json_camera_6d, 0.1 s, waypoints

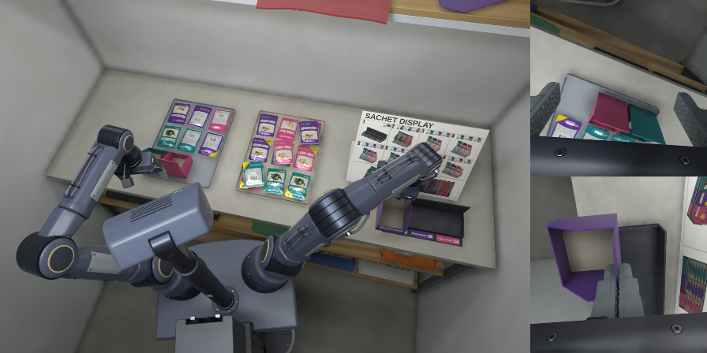R 419 55 1123, 5 45 89, 22 -88 43, 1. L -372 7 1121, 5 45 89, -100 9 1, 110. Base. Camera 1305, -5 -45 -89
{"right": {"position": [0.419, 0.055, 1.123], "rotation": [-0.973, -0.179, 0.144, 0.224, -0.877, 0.425], "gripper": 0.001}, "left": {"position": [-0.372, 0.007, 1.121], "rotation": [0.076, 0.888, -0.454, -0.996, 0.090, 0.011], "gripper": 0.110}, "base": [0.000, 0.000, 0.000]}

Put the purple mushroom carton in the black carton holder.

{"right": {"position": [0.461, 0.058, 1.131], "rotation": [-0.973, -0.179, 0.146, 0.225, -0.875, 0.428], "gripper": 0.000}, "left": {"position": [-0.373, 0.006, 1.121], "rotation": [0.076, 0.888, -0.453, -0.996, 0.091, 0.012], "gripper": 0.110}, "base": [0.000, 0.000, 0.001]}
